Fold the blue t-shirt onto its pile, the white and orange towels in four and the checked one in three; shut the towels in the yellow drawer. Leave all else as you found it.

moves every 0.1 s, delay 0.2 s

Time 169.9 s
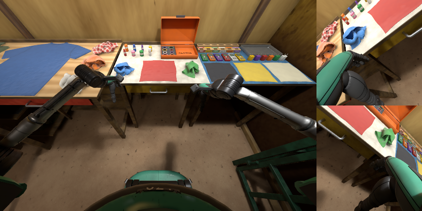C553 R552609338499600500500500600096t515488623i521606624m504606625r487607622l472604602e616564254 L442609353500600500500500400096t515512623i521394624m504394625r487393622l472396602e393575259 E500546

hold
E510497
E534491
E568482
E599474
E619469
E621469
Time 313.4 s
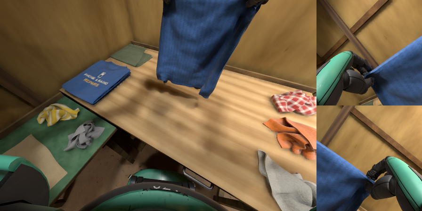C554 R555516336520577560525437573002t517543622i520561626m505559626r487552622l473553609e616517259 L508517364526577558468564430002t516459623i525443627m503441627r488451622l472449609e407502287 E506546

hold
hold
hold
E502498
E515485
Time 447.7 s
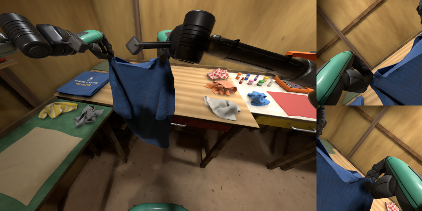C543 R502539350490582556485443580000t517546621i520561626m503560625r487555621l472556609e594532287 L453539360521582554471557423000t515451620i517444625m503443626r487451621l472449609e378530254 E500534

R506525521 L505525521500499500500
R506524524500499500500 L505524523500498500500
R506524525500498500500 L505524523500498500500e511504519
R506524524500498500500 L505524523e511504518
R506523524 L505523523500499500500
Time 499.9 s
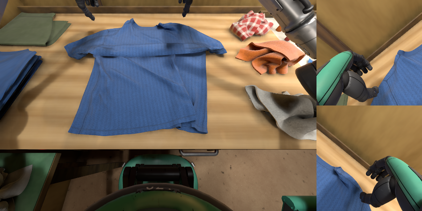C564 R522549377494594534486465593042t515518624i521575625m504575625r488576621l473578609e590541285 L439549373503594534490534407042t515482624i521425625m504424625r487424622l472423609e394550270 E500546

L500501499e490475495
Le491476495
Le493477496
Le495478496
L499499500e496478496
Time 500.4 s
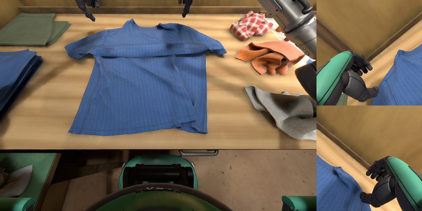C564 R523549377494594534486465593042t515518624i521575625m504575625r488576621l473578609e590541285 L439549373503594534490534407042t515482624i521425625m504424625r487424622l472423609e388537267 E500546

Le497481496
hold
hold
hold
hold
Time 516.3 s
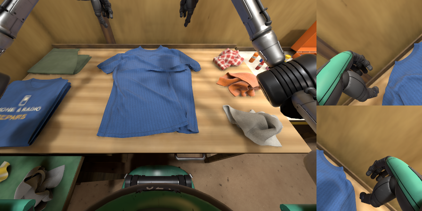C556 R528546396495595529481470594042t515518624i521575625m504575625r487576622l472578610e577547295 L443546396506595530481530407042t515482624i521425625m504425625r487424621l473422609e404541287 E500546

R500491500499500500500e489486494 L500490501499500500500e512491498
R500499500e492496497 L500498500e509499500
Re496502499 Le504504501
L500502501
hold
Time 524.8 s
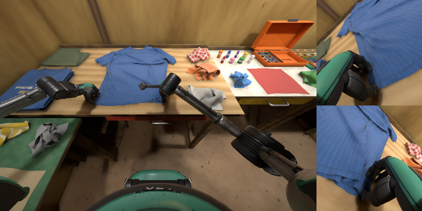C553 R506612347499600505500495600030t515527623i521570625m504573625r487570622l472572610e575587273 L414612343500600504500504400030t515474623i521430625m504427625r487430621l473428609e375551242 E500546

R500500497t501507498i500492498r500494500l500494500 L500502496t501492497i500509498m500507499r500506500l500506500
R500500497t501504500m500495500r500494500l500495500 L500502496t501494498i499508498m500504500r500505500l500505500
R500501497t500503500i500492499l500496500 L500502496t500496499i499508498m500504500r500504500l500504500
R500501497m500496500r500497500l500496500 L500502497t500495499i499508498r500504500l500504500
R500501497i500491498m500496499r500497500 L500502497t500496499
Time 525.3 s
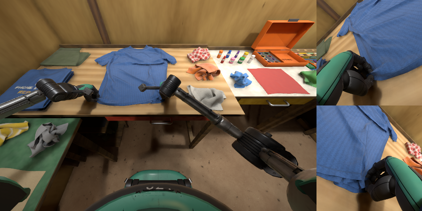C553 R506613345500600505500495600000t517548618i521561623m504563623r487563622l472565610e576587272 L414613342500600505500505400001t517454618i521439623m504437623r487437621l472435610e374549241 E500546

R500501497t500506498i500491497m500495499r500497500l501497500 L500502496t501492497i500510497m500505499l500502500
R500501497i500490497r500497500 L500503496t501490496i500512497m500506499r500502500l500502500
R500502497t501510496i499488496m500494498l500498500 L500503496t502486494i500514496m500506498
R500502497t502515493i499486495m500493497r500498500l500498500 L500503496t502483492i499516495m501507498r500502500
R499502497t502516492i499485494m501492497 Lt502482491i499517494m501508497r500502500l500502500
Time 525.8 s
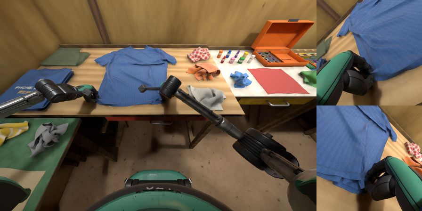C553 R506613344500600505500495600000t517546619i521560624m504561624r487558622l473561610e576588272 L414612341500600506500506400000t517454619i521440624m504439624r487441621l472439609e374548240 E500546

R500502497t502518491i500484494m501492497 L500503497t502481490r500502500
Ri500483494r500499500l500499500 L499503496i499518493m500509497r500502500l500502500
R500502498t502518491m500491497 Lr500502500l500502500
Ri499482493r500498500l500498500 Lt502481491
Ri499482494 Lt502482492i500518494
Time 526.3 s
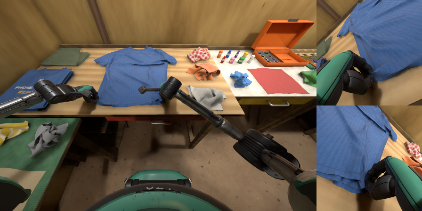C553 R506613343500600506500494600000t517547619i521560625m504560625r487556622l473559610e577588271 L414612339500600506500506400000t517454620i520440625m504440624r487444621l472442610e374547239 E500546

Rt502519490i499482493m501491496r500498500 Lt502481491r500501500l500501500
Rt502520490i499481493l500499500 Lt503479489i501520492m501509496l500501500
Rt502521489i499481492m501490496l500499500 L499504499t503478488i500521492m501510496r500502500l500502500
Rm500490496r500499500
Ri499480492l500499500
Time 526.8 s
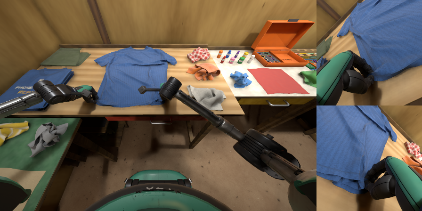C553 R506613343499600506500494600000t517547620i521560625m505559625r487554622l473556610e577588271 L414612339500600506500506400000t517454621i522440626m504441625r487446621l472444610e374547239 E500546

Lm500510496
Rt502521489r500499500l500499500 Lt503477488m500510496r500501500l500501500
Rm501490496
Li501521491
Rt503522488
Ri500479492l500499500 Lm500510495
hold
Rm500489495
Rr500499500
R500501500 L499503499
R501498499500500499500 L499500499500500500500
R502493499502500499500i500479491 L498494499501500500500i501522491
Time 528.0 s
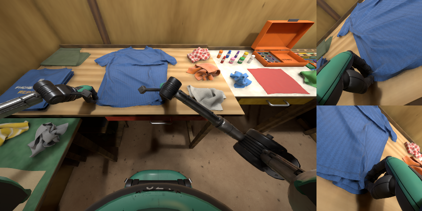C553 R506612343499600506500494600000t517547621i520559626m504558625r487552622l472554610e577588271 L414612339500600506500506400000t516454621i519440626m504442625r487448621l472446610e373547239 E500546

R504486498503500500500 L498487499503500500500
R505479498504501500500t503523487 L498480499504500500500
R506476497504500500500 L498476499504500500500t501476487m501510496r500501500l500501500
R506475497505500500500 L496474499504499500500t503480489
R507474498505500500500e508494503 L496474500505500500500i493519492
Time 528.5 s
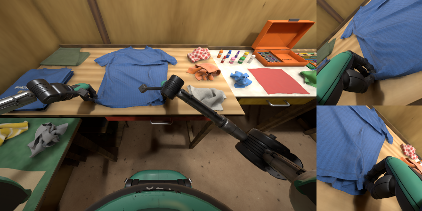C554 R508607342500600510500490600000t517547621i520559626m504557625r487552622l472554610e579587271 L414607339500600510500510400000t516450620i526442626m504448622r487448621l472446610e373542237 E500546

R507474498505500500500e508493504 L495474501505500500500r500501500l500501500
R507475499504500500500e507493504 L495475501505500500500m500505498
R507475499504500500500 L495475501505500500500t505481489i495520491r500501500l500501500
R507475499505500500500 L494475500505500500500
R508475499505500500500 L494475501505500500500
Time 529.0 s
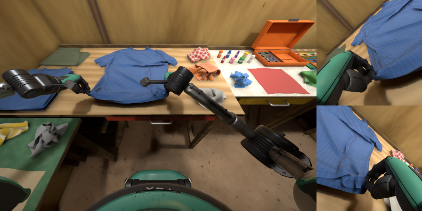C554 R511593341500598518500482598000t517547621i520559626m504557625r487552622l472554610e582584272 L411593339500598518500518402000t514448619i524443626m504448623r487449621l472447610e372531233 E500546

R508474499505500500500 L494475501504500500500i495521491
R507474499505500500500 L494475501504500500500
R507475499505500500500 L494475501505500500500m501505498l500501500
R507476499504500500500 L494476501505500500500i491514494m501506498r500501500
R507478499504500500500 L494478501504500500500t504485491
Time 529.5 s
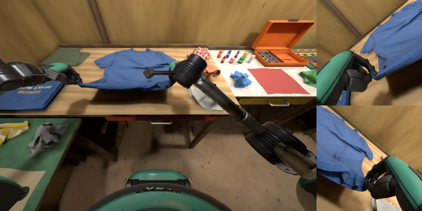C554 R515580341500596527500473596000t517547621i520559626m504557625r487552622l472554610e585581274 L408580340500596527500527404000t515446618i529448624m504449623r487450621l472448610e372522228 E500546

R506482499503500499500 L495482501503500500500t503491495
R504487500503500500500 L497487501503500500500i498510495r500501500
R502492500 L498492501i499511495l500501500
hold
Rl500499500
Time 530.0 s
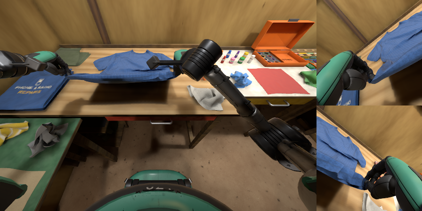C554 R518569341500594534500466594000t517547621i520559626m504556625r487552622l472554610e586579276 L406569341500594534500534406000t513438614i520453623m503448624r487451621l472449610e374516224 E500546

hold
Li499511494m502507496
hold
hold
Li498509496
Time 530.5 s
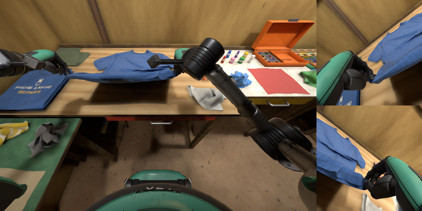C554 R519569341500594534500466594000t517547621i520559626m504556625r487552622l472553610e586578276 L406569341500594534500534406000t513438614i521454623m503448624r487452621l472450610e374515224 E500546

R501500499
hold
Li497510495
R500499500 Lr500498500l500497500
hold
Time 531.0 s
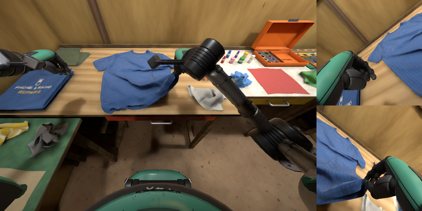C554 R519569341500594534500466594000t517547621i520559626m504556625r487552622l472553610e587579276 L406569341500594534500534406000t515438614i523454623m504449624r487452621l472450610e374516224 E500546

Li499511494m501507497r500498500
Lt504499501i501507496m501505498
Lt502506505i501502497m500502499
Lt500514509i501496500m500499500
Lt499519510i500493501m500498501
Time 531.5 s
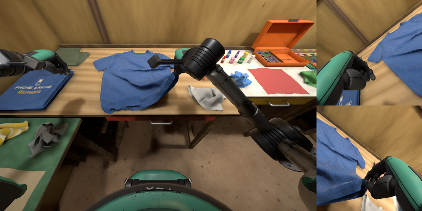C554 R519569341500594534500466594000t517547621i520559626m504556625r487552622l472553610e586579276 L406569341500594534500534406000t514438614i521455622m504449624r487450621l472447610e374516224 E500546

Lt499519509i501494501
hold
Lt498519508
Li501497501
Lt497518506i502497501
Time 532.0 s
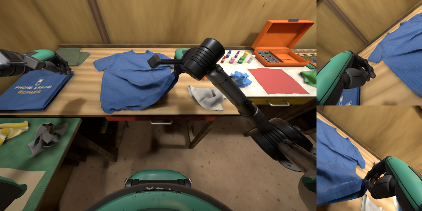C554 R519569341500594534500466594000t517547621i520559626m504556625r487552622l472553610e586579276 L406569341500594534500534406000t514439618i523451621m503448625r487449621l472447610e374516224 E500546

Lt497516505i502499501m500501500
Lt496516505i502499502
L501500499t496516505i502501500r500499500
R500501499 L502502498t496522506i502495501m500493501r500493501l499494501
R500502498 L504504497500501500500t495533506i502481503m499484502r500483501l499485501
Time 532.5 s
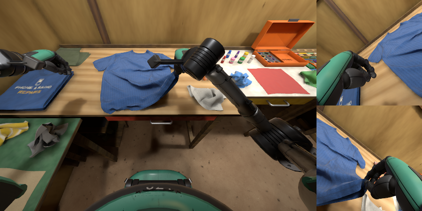C554 R519569341500594534500466594000t517547621i520559626m504556625r487552622l472553610e586579276 L406569341500594534500534406000t515442620i525451622m503450625r487449621l472447610e374516224 E500546

R500503498 L508507496499503500500t495536506i502478503m499477502r500479501l499480500
R500504497499499500500 L511509494498504500500t497528502i500479501m500484500r500486499l501484499
R500506496499498500500e505499498 L513512492497505500500t500514499i499488500m501489499r500491499l501490499
R500507496499498500500 L514513492497505501500t502505499i498494500r500495499l501495499
R500507496499498500500 L515514492498505501500
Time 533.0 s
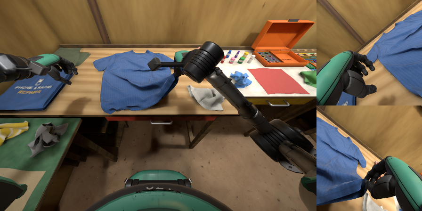C554 R519570340499594534499466594000t517547621i520559626m504556625r487552622l472553610e587579275 L410572339502595532496532405035t510479626i527429624m503429625r487429622l472427610e374516224 E500546

R499506496 L515513492498505500500t502500500i497500500
R499506495499499500500 L514513491498505500500i497500500
R499507495499498500500 L514514491497505500500t502500499
R500507496 L515514491497505500500
R500507496499498500500 L515514492498505500500t501500500i499501501
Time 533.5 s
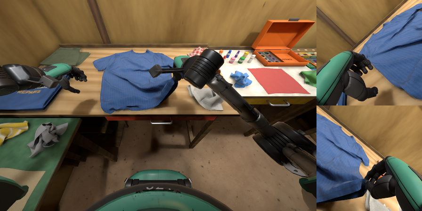C554 R518574338498595532496468595000t517547621i520559626m504556625r487552622l472553610e589580273 L417579334503596528487528405042t513482625i523425625m503425625r487425621l472423609e373517225 E500546

R499506496 L515513492498505500500
R499506495499498500500 L514513492497505500500t501499500
R500507495 L514514492497504501500i499500500
R500507496499499500500 L514514492498504501500i499500500
R499506496499498500500 L513512492498504500500
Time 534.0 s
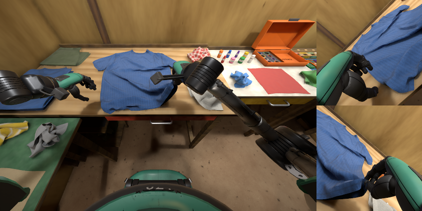C554 R518578335497595531493469595000t517547621i520559626m504556625r487552622l472553610e591581270 L425587330505597523478523405041t514481624i522426626m503425625r487425621l472423609e373520227 E500546

R499505497 L512510493498504500500
R500504497 L509508495498503500500
R500502498 L505505497499502500500
hold
hold
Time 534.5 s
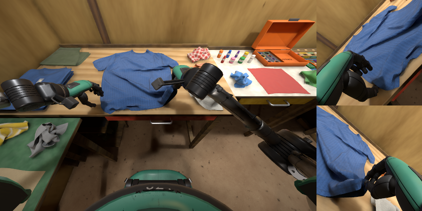C554 R518581334497595530491470595000t517547621i520559626m504556625r487552622l472553610e592582268 L431593326506598519472520406040t515481624i521426626m503425625r487425621l472423609e372524230 E500546

R500500500
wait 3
L501501500500498500500t500501500i500499500r500499500l500499500
L501503501499496500500
L502505501498493500500
L502507502497490500500
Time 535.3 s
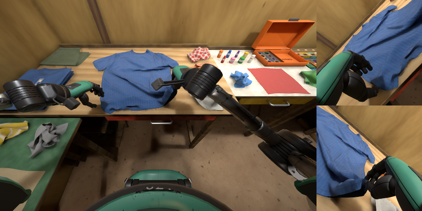C554 R518581334497595530491470595000t517547621i520559626m504556625r487552622l472553610e592582268 L431594326506598519473520406041t515481624i521425626m503425625r487424621l472423609e372525230 E500546

L503510503497488500500
L503511503497487500500
L503511503496486501500
L503511503496486501500
L504511503496486500500
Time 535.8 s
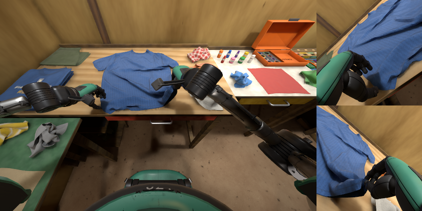C554 R518581334497595530491470595000t517547621i520559626m504556625r487552622l472553610e592582268 L433599327503599514493514401041t514481624i521425626m503425625r487424621l472423609e372535234 E500546

L503512503496486500500
L503511504496487501500
L503511503497487501500e510524515
L503511503497488500500
L502510502498491500500
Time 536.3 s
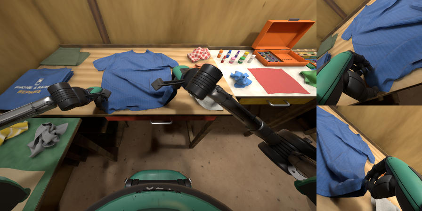C554 R518581334497595530491470595000t517547621i520559626m504556625r487552622l472553610e592582268 L434605329500600507518507402041t514481624i521425626m503425625r487424621l472423609e375552242 E500546

L501510501499495500500
L501510500
L501508500
L501507499
L500505500
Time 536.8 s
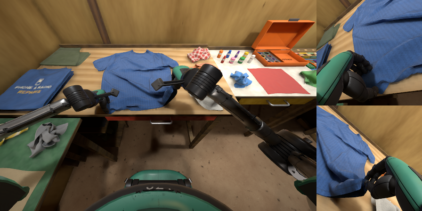C554 R518581334497595530491470595000t517547621i520559626m504556625r487552622l472553610e592582268 L435611330499600504530504405041t514481624i521425626m503425625r487424621l472423609e379559246 E500546

L500504500
Lt501501500
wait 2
Lt502501501
Lt501498500i500502499r500505500l500504500
Lt501491499i500506499m501502500r500507500l500506500
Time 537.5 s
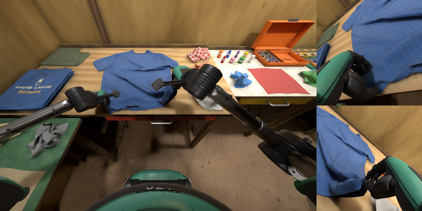C554 R518581334497595530491470595000t517547621i520559626m504556625r487552622l472553610e592582268 L435612330499600504530504405042t514482624i521425626m503425625r487424621l472423609e379560246 E500546

Lt502483497i500510498m501505499
Lt502482497i500509499
Lt502481495i500511498m500507499r500503500l500503500
Lt501490498i500507499r500504500l500505500
Lt500499500i500504500r500505500l500505500
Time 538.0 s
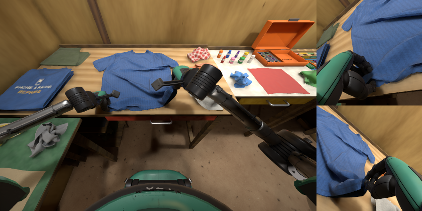C554 R518581334497595530491470595000t517547621i520559626m504556625r487552622l472553610e592582268 L435612330499600504530504405019t516466622i521434624m504430624r487431621l472428609e379560246 E500546

Lt499504502i500501500r500505500l500505500
Lt499505502m500501501r500504500l500504500
L500502499499500500500t499505502i500500501m500500501r500501500l500501500
Lt499507502i500498501r500498500l500497500
Lt499508502i500497501m500499501r500496500l500495500
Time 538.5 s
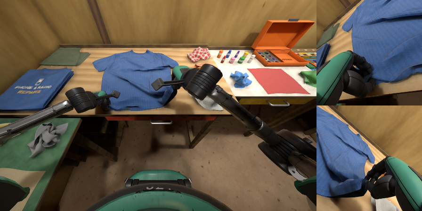C554 R518581334497595530491470595000t517547621i520559626m504556625r487552622l472553610e592582268 L435612330499600505530505405014t516465622i521436624m504434624r487437622l472435609e379561246 E500546

Lt500508502i500496501
Lt500503501i500499500r500502500l500502500
Lt501497500i500502500m500501500r500505500l500505500
Lt501492498i500505499m500502499
Lt501490498i500506499
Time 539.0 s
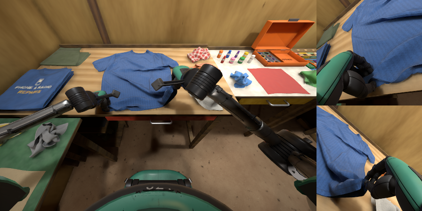C554 R518581334497595530491470595000t517547621i520559626m504556625r487552622l472553610e592582268 L435612330499600504530504405020t515469623i521435625m504434625r487435622l472433609e379561246 E500546

Lt501485495i499509498m500504499r500502500l500502500
L500502499t501485495i499509497m500505499
Lt502479490i499513495m500508498r500502500l500502500
Lt502482492r500502500l500502500
Lt502479490i500515495m500507498r500502500
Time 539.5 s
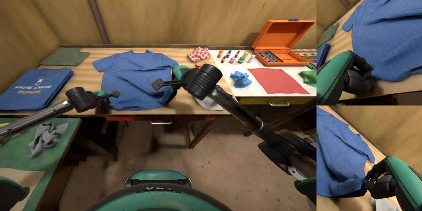C554 R518581334497595530491470595000t517547621i520559626m504556625r487552622l472553610e592582268 L435612330499600504530504405005t516458621i520439624m504437624r487439622l472437609e379561246 E500546

Lm500507498r500502500l500502500
Lt503478489i500517494m500508497r500503500l500502500
Ll500502500
Lt502477488i499518493m501509497r501503500l500502500
Lt502477488
hold
Li498518493r500502499l500501500
Lt502476488
Lm500509497
Li499519493
Lm500510496r500502500l500501500
hold
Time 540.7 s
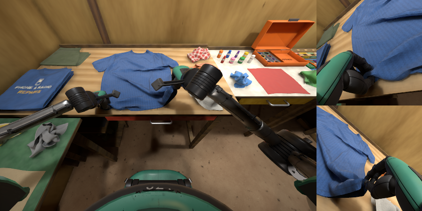C554 R518581334497595530491470595000t517547621i520559626m504556625r487552622l472553610e592582268 L435612330499600504530505405002t517456621i522439625m504439625r487443622l472442609e379561246 E500546

Lt502475487i498520492
Lm501510496l500501500
Lr500502499
hold
L500501499
L499499499500501500500
R500501501 L498494500502502501500
R500501501 L496488502503503501500
R500501501 L495483503504504501500
R500501501 L494481503505505501500
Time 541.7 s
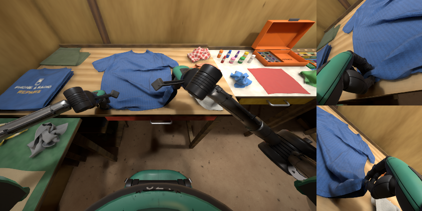C554 R518581334497595529491470595000t517547621i520559626m504556625r487552622l472553610e592582267 L434610330498600506528506404002t517456622i523440626m504439625r487445621l472444609e379559245 E500546

R500502502 L493481503505505501500
L490482503505505501500
R501501501500501500500 L489482503505505501500t502475487r500501500
R501501501500502500500 L487483503504505500500
R501501501500502500500 L486484503504505500500i497521492
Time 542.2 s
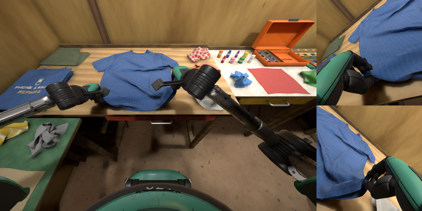C554 R518582335497595530491470595000t517547621i520559626m504556625r487552622l472553610e592582267 L430601332497599515519515403002t518456622i523439626m504439625r487445621l472444609e375551241 E500546

R501501501500502499500 L485485503504505500500m500511496
R501501501500503499500 L485485503503505500500l500501500
R501501501500503500500 L484484502503505500500t502474486r500501500
R501500501 L483485502504505500500i498522491m501511495
R501500501500502500500 L483485502504504500500t502473486l500501500
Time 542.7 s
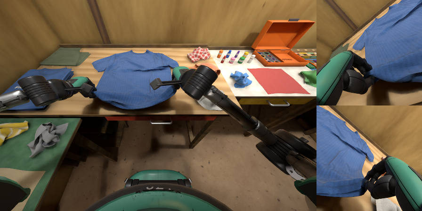C554 R518583335499596529495471595000t517547621i520559626m504556625r487552622l472553610e591582268 L422592334498598522510522403002t518456622i522439626m503440626r487446621l472444609e372537235 E500546

R501500501500503500500 L484486502504504501500r500501500
R501501501 L486487502503504501500
R501501500500502500500 L489490502502504500500
L492492502502502500500
R500500500 L495495501m501512495
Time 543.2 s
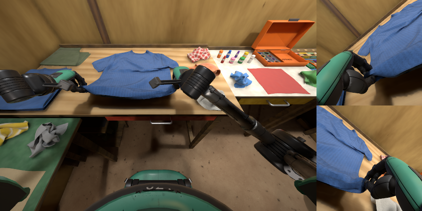C554 R519583336500596529499471596000t517547621i520559626m504556625r487552622l472553610e590583268 L414585336499596528502528404002t518456622i522439626m504440626r487447622l472446609e372522229 E500546

hold
hold
L500500500500501500500r500501500
hold
hold
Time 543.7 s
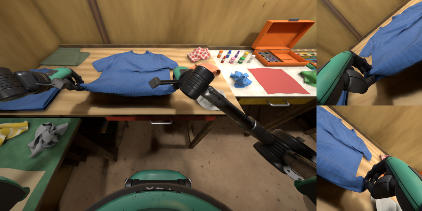C554 R519583336500596529500471596000t517547621i520559626m504556625r487552622l472553610e590583268 L413583336500596530500530404002t518456622i522439626m505440626r487447622l472446609e373520227 E500546

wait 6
R500502499 L499502498
R499504497 L499504496499500500500
R497508494498500500500 L497507494498500500500
R496511492497500500500 L496511492497500500500
R496513490497500500500 L495514491497500500500
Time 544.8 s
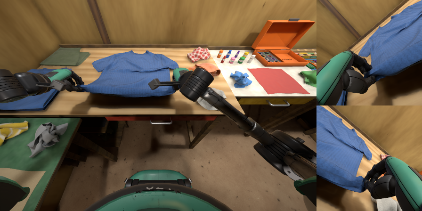C554 R518585335500596529500471596000t517547621i520559626m504556625r487552622l472553610e590583268 L412585335500596529500529404002t518456622i522439626m505440626r487448622l472446609e373519227 E500546

R495515490497500500500 L495515490497500500500
R495516490496500500500 L494515489496500500500
R496516490496500500500 L495515489496500500500
R497516490496500500500e501502495 L496516491496500500500
R497517491496500500500e501502496 L496517491496500500500
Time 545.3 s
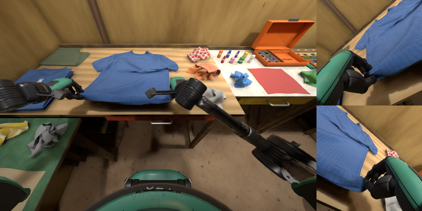C554 R516593330500597523500477597000t517547621i520559626m504556625r487552622l472553610e589586265 L409593330500597522500522403002t518456622i522439626m505440626r487448622l472446609e373517226 E500546

R497518492496500500500 L497517491496500500500
R498518492495500500500 L497517492496500500500
R498517493495500500500 L498518493495500500500
R499518493496500500500 L498518493495500500500
R499517494496500500500 L498516494496500500500
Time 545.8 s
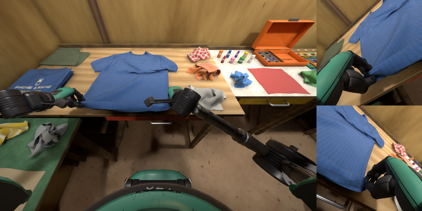C554 R515602325500599515500485599000t517547621i520559626m504556625r487552622l472553610e589588262 L408602325500599515500515401002t518456622i522439626m505440626r487448622l472446609e373518226 E500546

R499515495496500500500 L499515494497500500500
R499511496497500500500 L499511496497500500500l500501500
R500507497 L499506497
hold
L500501499
